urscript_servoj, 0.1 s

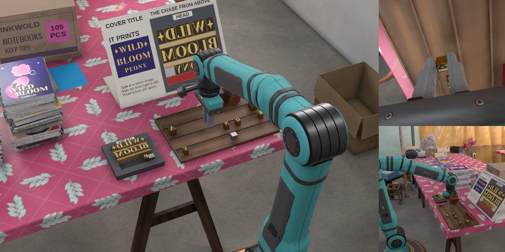R joints -1 -13 125 0 68 91, 498 5 65, 1 0 -100, 100 0 1, 16. Camera -857 647 1378, 69 -29 -66, -40 -92 -1
servoj([-0.0131, -0.2323, 2.1793, -0.0021, 1.1845, 1.5886])
rq_move(217)

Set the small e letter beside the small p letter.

servoj([-0.1558, -0.2412, 2.1753, -0.0001, 1.1994, 1.7228])
rq_move(226)
